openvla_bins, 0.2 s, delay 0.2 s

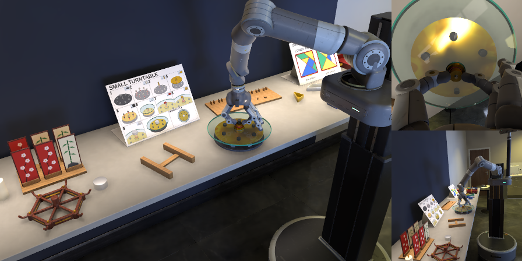R 206 -32 1731, 9 85 51, 97 3 -23, 22, tips 0 -25 158, 30 100 175, 0 20 160, -30 100 175. Base. Camera 972, -4 -85 -53

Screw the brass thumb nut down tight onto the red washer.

128 128 128 128 128 128 11 128 128 128 128 128 128 128 128 128 128 128 128 128 128 128
